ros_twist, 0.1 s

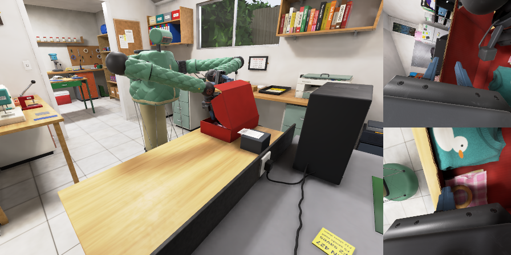R 765 -139 73, 1 31 -95, 100 -2 0, 0. L 811 -62 292, 90 -42 -12, -13 0 -99, 40. Base. Camera 1409 -1026 468, -63 67 -39, 73 68 -2

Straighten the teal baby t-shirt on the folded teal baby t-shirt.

right_twist: {linear: {x: 0.000, y: 0.000, z: 0.000}, angular: {x: 0.00, y: 0.00, z: 0.00}}
right_gripper: {position: 0.002}
left_twist: {linear: {x: -0.055, y: 0.026, z: 0.007}, angular: {x: 0.00, y: 0.00, z: 0.00}}
left_gripper: {position: 0.040}
cmd_vel: {linear: {x: 0.000, y: 0.000}, angular: {z: 0.00}}
